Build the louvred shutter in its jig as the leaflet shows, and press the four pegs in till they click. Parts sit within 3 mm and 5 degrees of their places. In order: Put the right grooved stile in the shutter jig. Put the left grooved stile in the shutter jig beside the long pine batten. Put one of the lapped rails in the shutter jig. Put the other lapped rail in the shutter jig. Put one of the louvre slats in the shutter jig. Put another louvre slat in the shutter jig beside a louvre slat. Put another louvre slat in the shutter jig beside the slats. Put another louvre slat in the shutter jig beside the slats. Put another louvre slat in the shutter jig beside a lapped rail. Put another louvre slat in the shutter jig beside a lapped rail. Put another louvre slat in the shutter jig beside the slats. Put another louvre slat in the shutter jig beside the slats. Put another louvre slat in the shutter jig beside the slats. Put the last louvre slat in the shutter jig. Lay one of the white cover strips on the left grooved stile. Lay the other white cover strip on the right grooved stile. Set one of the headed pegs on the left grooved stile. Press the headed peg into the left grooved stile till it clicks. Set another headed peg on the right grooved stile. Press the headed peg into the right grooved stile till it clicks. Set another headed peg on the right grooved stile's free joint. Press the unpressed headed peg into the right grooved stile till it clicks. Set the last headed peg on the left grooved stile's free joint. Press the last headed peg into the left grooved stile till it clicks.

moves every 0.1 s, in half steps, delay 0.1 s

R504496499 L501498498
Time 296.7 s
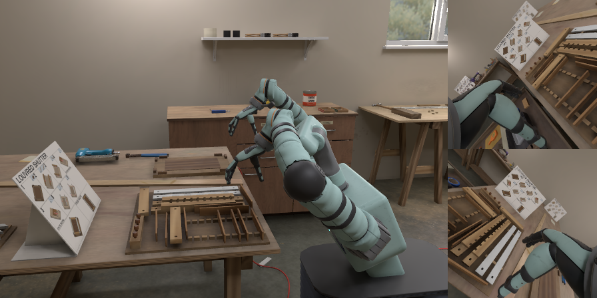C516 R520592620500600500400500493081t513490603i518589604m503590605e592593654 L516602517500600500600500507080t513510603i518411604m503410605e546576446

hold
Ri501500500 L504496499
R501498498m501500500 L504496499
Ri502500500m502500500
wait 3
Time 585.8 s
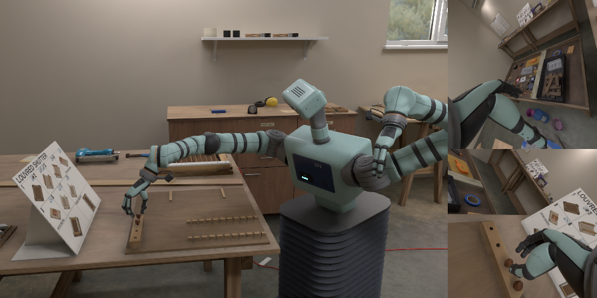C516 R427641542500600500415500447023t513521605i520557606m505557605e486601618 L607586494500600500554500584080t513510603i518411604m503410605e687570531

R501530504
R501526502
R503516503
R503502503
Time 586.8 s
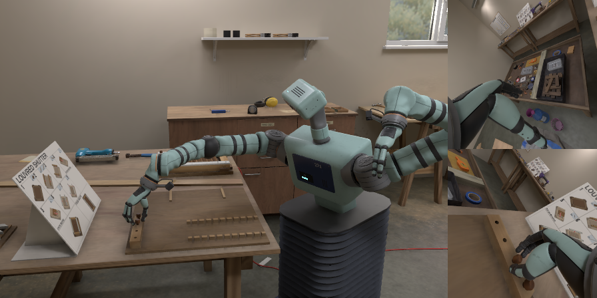C516 R427648542500600500415500447023t513521605i520557606m505557605e485605618 L607586494500600500554500584080t513510603i518411604m503410605e687570531

Rt500506500i500493500m500495500
Rt500505500i500493500m500495500
Rt500505500i500493500m500495500
Rt500502499i499497499m500499500
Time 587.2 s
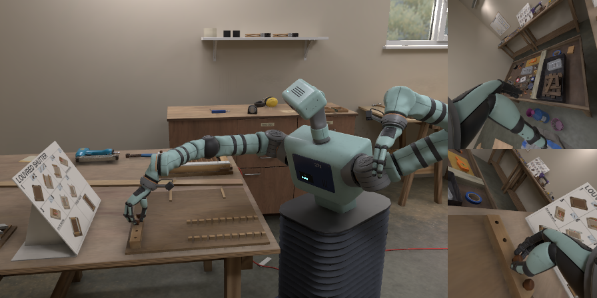C516 R427648542500600500415500447011t513527605i521550606m505552605e485605618 L607586494500600501554500584080t513510603i518411604m503410605e687570531

Rt501509497i498496498m499497499
Rt502517494i498493497m499494497
Rt502520492i498491496m499492496
Ri498490496
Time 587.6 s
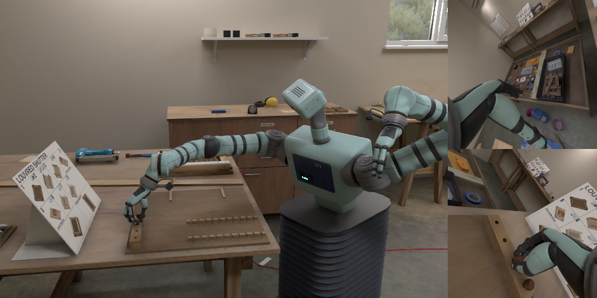C516 R427648542500600500415500447008t513529604i520548606m505551605e485605618 L607586494500600501554500584080t513510603i518411604m503410605e687570531

R501490504i498490496m500490495
R501478504
R503464503
R503454503
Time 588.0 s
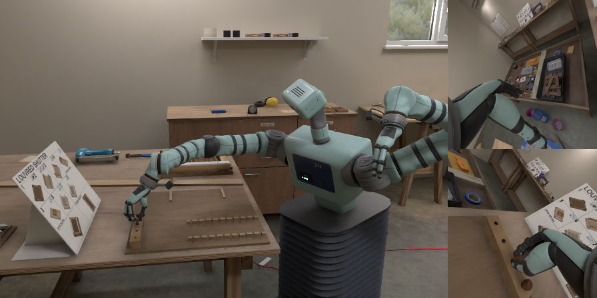C516 R427646542500600500415500447006t513530604i521547605m505551605e485604618 L607586494500600501554500584080t513510603i518411604m503410605e687570531

R506444507
R513436511
R516442514e499468513
R512456513
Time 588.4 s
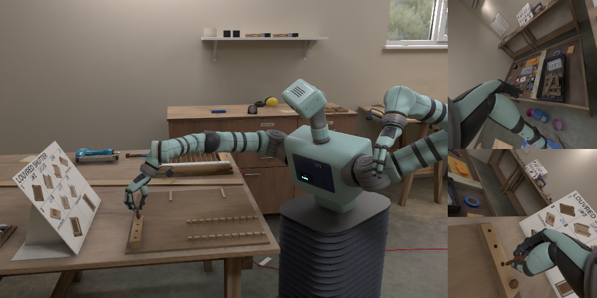C516 R428635542500600500415500447006t513530604i521547605m505551605e486599619 L607586494500600501554500584080t513510603i518411604m503410605e687570531

R508472508
R505486503
hold
hold
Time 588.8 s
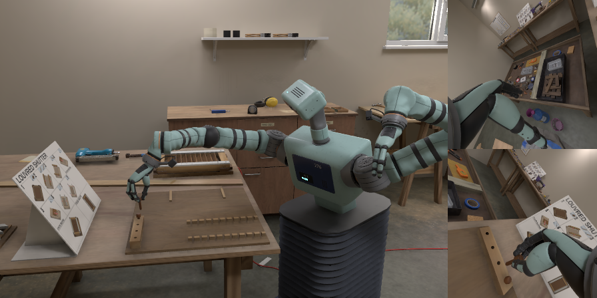C516 R430629544500600500415500447006t513530604i521547605m505551605e485595621 L607586494500600500554500584080t513510603i518411604m503410605e687570531

hold
hold
B501503497
B504511487
B508522472
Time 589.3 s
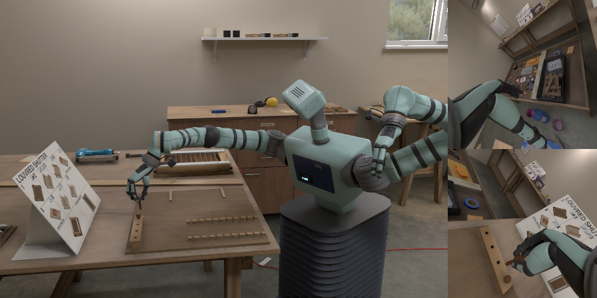C516 R429629545500600500415500447006t513530604i521547605m505551605e486595621 L606586494500600500554500584080t513510603i518411604m503410605e687570530

B512533459
B516543448
B519550439
B522555433
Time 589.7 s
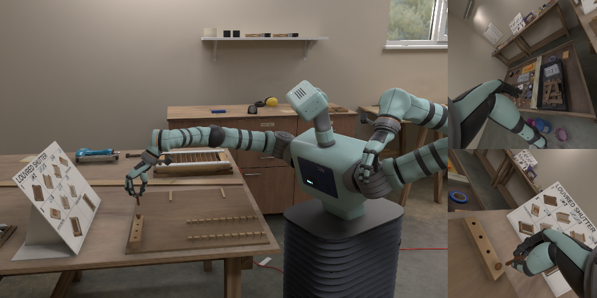C516 R426629553500600500410500457006t513530604i521547605m505551605e491595622 L596586482500600500564500577080t513510603i518411604m503410605e679570508

B523557430
B523558429
B522555432
B520550438
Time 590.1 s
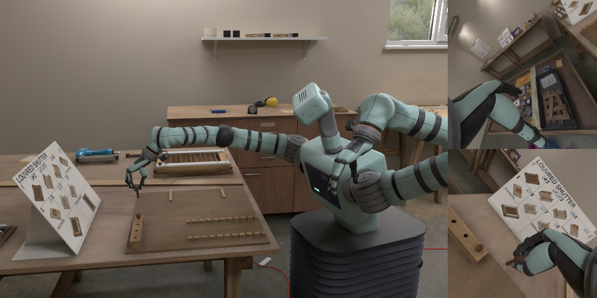C516 R422629569500600500403500478006t513530604i521547605m505551605e500595623 L573586463500600501579500562080t513510603i518411604m503410605e660570472

B516543447
Rt500517494 B512533459
B508522473
B504511487
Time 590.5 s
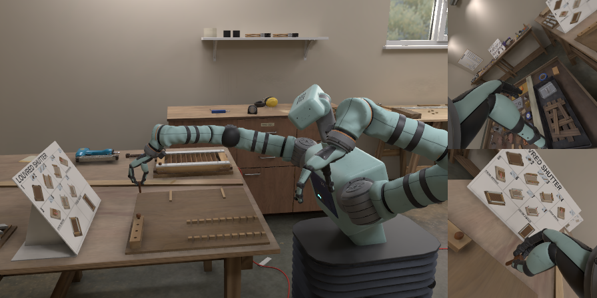C516 R421629581500600501400500494006t513530604i521547605m505551605e508595623 L553586452500600501588499548080t513510603i518411604m503410605e641570447

hold
hold
hold
hold
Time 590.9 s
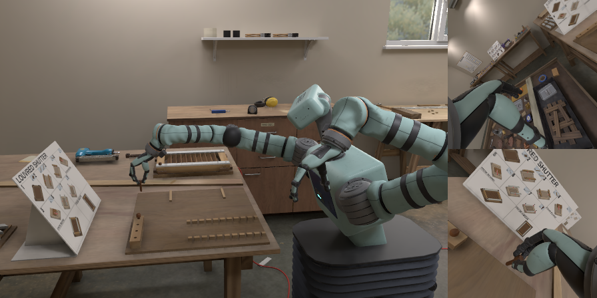C516 R422629584500600500400500496006t512529604i521546605m505551605e509595623 L550586452500600500589500546080t513510603i518411604m503410605e638570444

R510498514500504500500t502518493m500489495
R519498538500510500500
R532496572500518500500
R546494597500524500500
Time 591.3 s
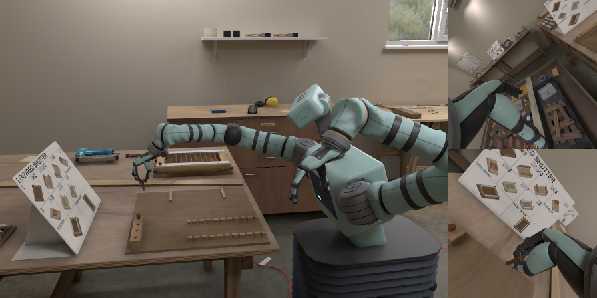C516 R424629589500600500400500502006t512529604i521546605m506551605e510594627 L550586451500600501589499546080t513510603i518411604m503410605e638571444

R554496614500528500500
R558498621499532498500
R560498625499532498500
R558496625499532498500e558486573
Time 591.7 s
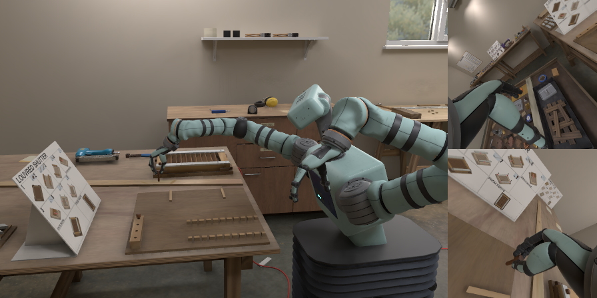C516 R436629614499600500403499524006t512529604i521546605m506551605e520592648 L550586452500600501589500546080t513510603i518411604m503410605e638571444

R558496625499532498500e561486564
R559496623499532498500
R560498625501534498500
R558498625501534498500t503518493m499489494
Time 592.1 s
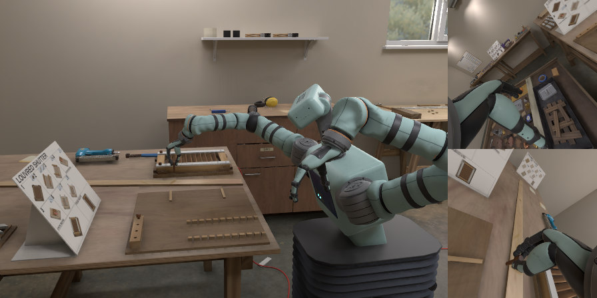C516 R448629641499600500411499546006t512529604i521546605m506551605e534589664 L550586452500600501589500546080t513510603i518411604m503410605e638570444

R557496623499532498500
R557496623499532498500
R557496621502532499500
R558496621502532499500
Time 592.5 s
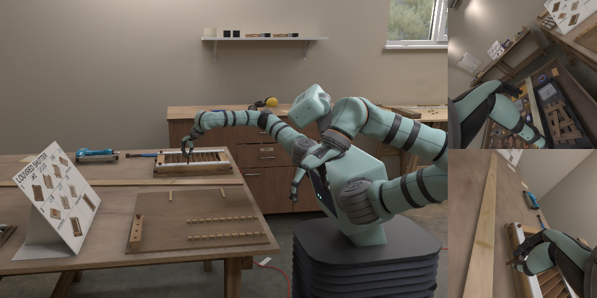C516 R459629665500600499424500564006t513529604i521546605m506551605e549589674 L550586452500600500589500546080t513510603i518411604m503410605e638570444

R559496623500532500500
R558496621500532500500
R557496621501532498500
R557496621501532498500
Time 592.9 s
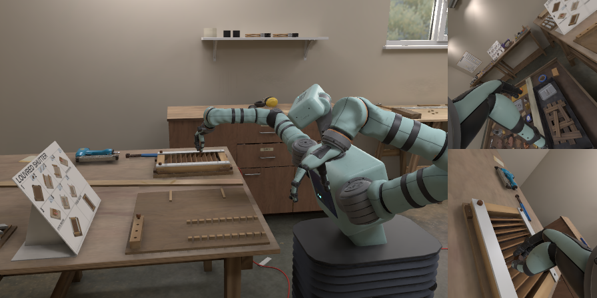C516 R473629696500600499444501583006t513529604i521546605m506550605e561588678 L550586452500600500589500546080t513510603i518411604m503410605e638570444

R558496619502532499500
R558496619502532501500
R557496621502532499500
R555498617502532499500
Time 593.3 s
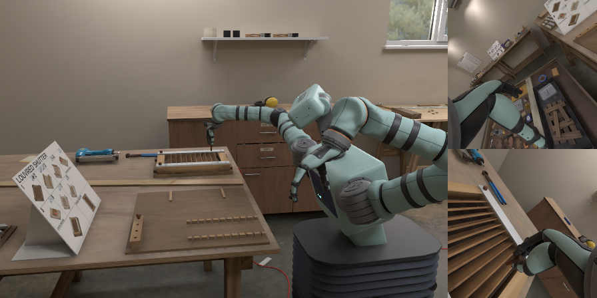C516 R486629723500600499466501594006t513529604i521546605m506550605e566588680 L550586452500600500589500546080t513510603i518411604m503410605e638570443

R550502606502528499500
R540508593502524501500
R523518560504516501500
R508524527
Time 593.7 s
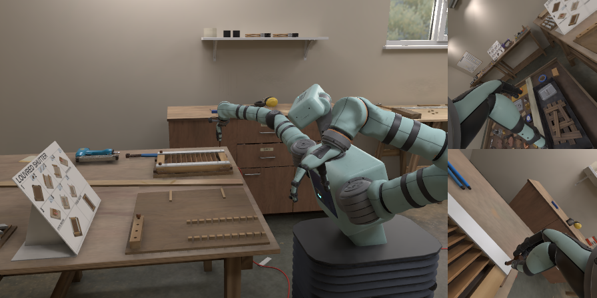C516 R496631746500600499486501599006t513529604i521546605m506550605e561590679 L550586452500600500589500546080t513510603i518411604m503410605e638570443

R500516508
hold
R501496498
hold
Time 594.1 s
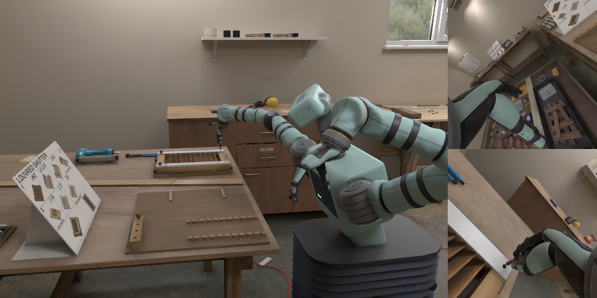C516 R496634748500600500487500599006t513529604i521546605m506550605e558592679 L550586452500600500589500546080t513510603i518411604m503410605e638570444

hold
Rt503519493
R501496496
R500496494
hold
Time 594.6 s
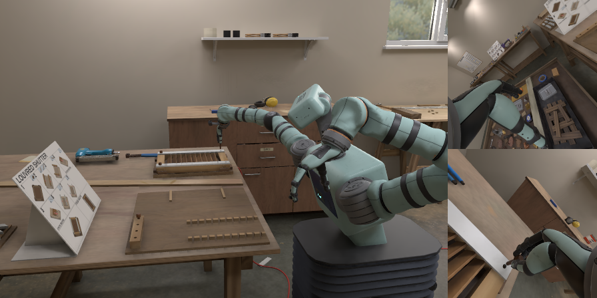C516 R496634748500600500487500599006t513529604i521546605m506550605e559592679 L550586452500600500589500546080t513510603i518411604m503410605e638570444

hold
R503496497
R503502497499500496500
R503508497500500494500
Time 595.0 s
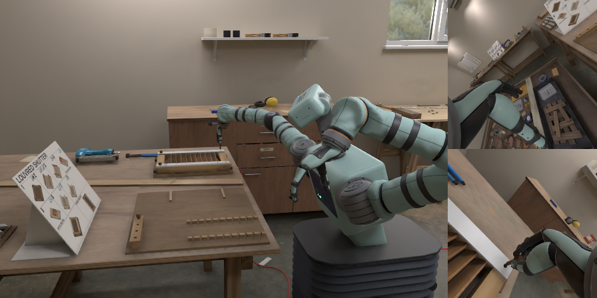C516 R496634747500600500487500599006t513529604i521546605m506550605e559592679 L550586452500600500589500546080t513510603i518411604m503410605e638570444

R501508498
R501506498
R504506499
R502506499
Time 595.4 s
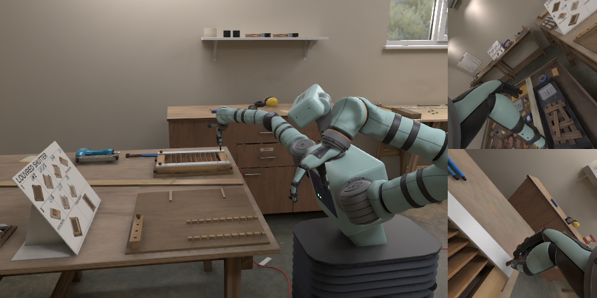C516 R496637747503600500487500599006t513529604i521546605m506550605e558592679 L550586452500600500589500546080t513510603i518411604m503410605e638570444

R502510499
R502516499
R501516498
R503516497
